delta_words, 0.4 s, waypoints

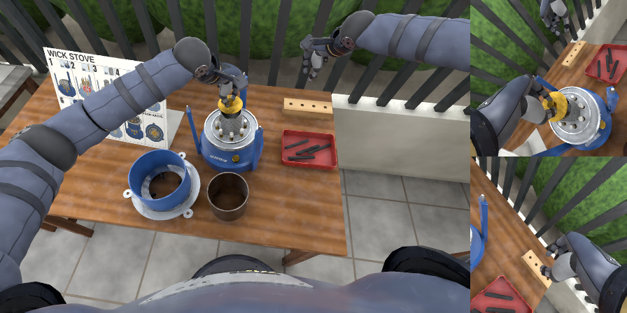R 225 484 574, 0 100 0, -21 0 98, 12, tips 15 28 124, 15 66 126, 6 44 74, -10 40 66, -21 39 59. L -14 484 465, 0 100 0, -54 0 -84, 5, tips 15 -32 124, 16 -59 125, 7 -45 63, -10 -42 56, -22 -42 50. Base. Head -5 60. Camera 737, 0 87 50, 100 0 0

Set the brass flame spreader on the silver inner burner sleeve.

R right 0 close 1t500499500i499500500m500500500r500500500l500500500 L right 3 down 5 tipaway 1 close 5t501488497i502512496m500500500r500500500l501500500 E501499
